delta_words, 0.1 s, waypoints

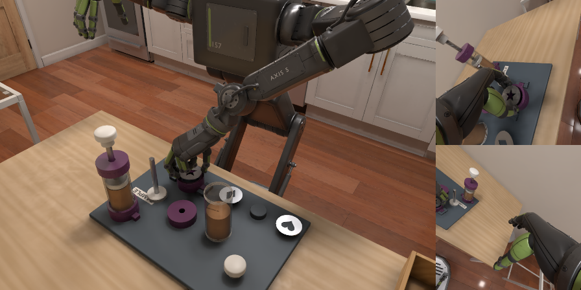R -279 292 872, 0 100 1, -54 1 -84, 96, tips 15 -12 123, 21 106 124, 4 106 125, -13 107 122, -28 104 102. L -69 556 626, -2 100 0, 98 2 19, 50, tips 15 -13 125, 24 -78 126, 6 -78 125, -10 -41 59, -21 -40 54. Base. Camera 615, 0 61 79, 100 0 0

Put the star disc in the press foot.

R right 0 tipaway 0 L down 1 near 1 tipright 1 open 5t500503500i500497500m500497500r500500500l500500500 B500500500
